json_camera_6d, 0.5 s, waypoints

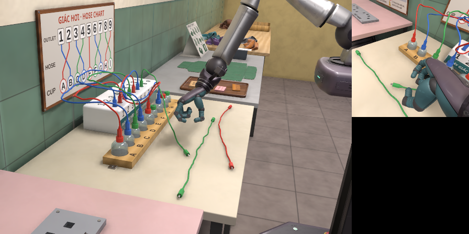R 50 24 1279, 4 99 -11, -97 1 -25, 15, tips 17 26 106, 17 68 107, 6 44 74, -10 40 66, -21 39 60. Base. Camera 566, 6 -93 -35
{"arm": {"position": [0.050, 0.024, 1.279], "rotation": [0.243, -0.116, -0.963, -0.969, 0.011, -0.246], "gripper": 0.015, "thumb": [0.017, 0.026, 0.106], "index": [0.017, 0.068, 0.107], "middle": [0.006, 0.044, 0.074], "ring": [-0.010, 0.040, 0.066], "little": [-0.021, 0.039, 0.060]}, "base": [0.000, 0.000, 0.000]}

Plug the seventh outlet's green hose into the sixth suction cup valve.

{"arm": {"position": [0.050, 0.067, 1.285], "rotation": [0.258, -0.111, -0.960, -0.964, 0.030, -0.263], "gripper": 0.015, "thumb": [0.018, 0.025, 0.106], "index": [0.017, 0.068, 0.107], "middle": [0.006, 0.044, 0.074], "ring": [-0.010, 0.040, 0.066], "little": [-0.021, 0.039, 0.060]}, "base": [0.000, 0.000, 0.000]}
